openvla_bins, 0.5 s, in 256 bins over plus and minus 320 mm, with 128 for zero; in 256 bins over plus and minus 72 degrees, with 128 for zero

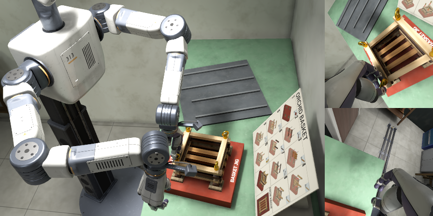R 9 259 1012, 27 29 92, -37 91 -18, 23, tips 15 28 125, 24 65 126, 7 66 125, -10 40 66, -21 39 59. L 46 178 1273, -8 94 33, -27 30 -91, 8, tips 18 -34 125, 24 -62 125, 5 -51 122, -10 -41 57, -21 -41 52. Base. Camera 1198, -12 -70 -70

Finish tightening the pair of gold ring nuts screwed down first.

128 128 128 128 128 128 61 128 128 128 128 128 128 128 128 128 128 128 128 128 128 128 128 128 128 129 134 135 0 127 128 128 128 128 128 128 128 128 128 127 128 128 128 128 128 128 128
